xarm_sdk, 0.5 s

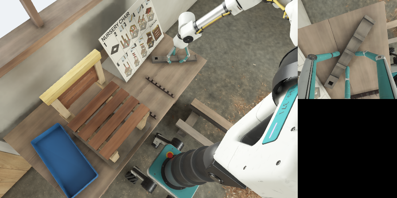R 410 -490 -6, 0 0 -100, -69 73 0, 60, tips 0 -36 199, 31 18 199, -31 18 200. Base. Camera 176 205 966, 18 -36 -92, -79 -60 8
arm.set_servo_cartesian([409.6, -490.0, -6.3, 179.8, -0.2, -136.6])
arm.set_gripper_position(290)
arm.move_thumb(0.0, -36.4, 199.3)
arm.move_index(30.9, 18.2, 199.4)
arm.move_middle(-31.4, 18.3, 199.6)
base.move(0.0, 0.0, 0.0)

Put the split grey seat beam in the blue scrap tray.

arm.set_servo_cartesian([409.3, -489.8, -14.4, 180.1, 0.1, -136.6])
arm.set_gripper_position(231)
arm.move_thumb(0.0, -28.4, 199.3)
arm.move_index(23.9, 14.2, 199.4)
arm.move_middle(-24.4, 14.3, 199.7)
base.move(0.1, 0.0, 0.0)
